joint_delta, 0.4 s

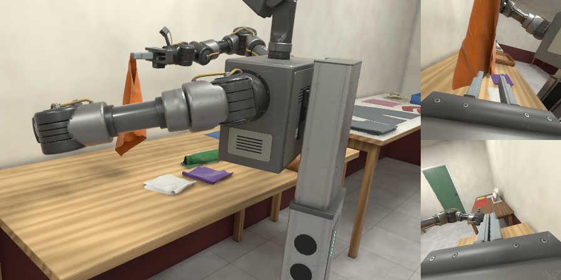R joints 113 40 -113 117 12 -7 -78, 554 -9 1234, 37 93 -3, 93 -37 0, 2. L joints 75 39 -91 81 -17 64 59, 543 100 1000, -30 -95 -7, -95 30 0, 34. Torso joints 702. Base. Camera -280 1061 1346, 42 -86 -28, -89 -46 7

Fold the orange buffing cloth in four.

R500500500500500500500503 L491492507519502472503499 B500500500
